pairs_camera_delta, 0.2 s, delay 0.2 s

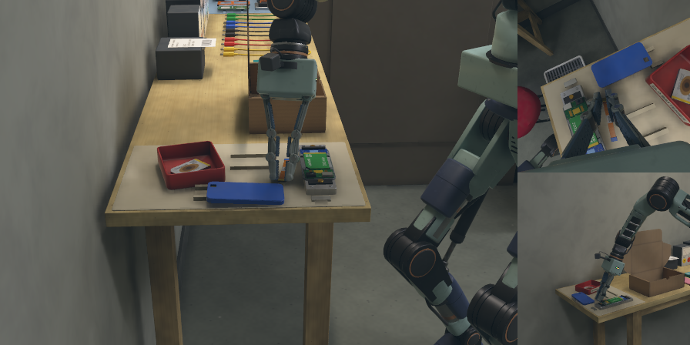R 39 -7 1141, -6 100 1, -99 -6 14, 12. Camera 524, -1 -90 -44

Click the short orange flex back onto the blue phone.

position x=+3 y=-21 z=-11 rotation rx=+0.0 ry=+0.0 rz=-0.1 grip=-5
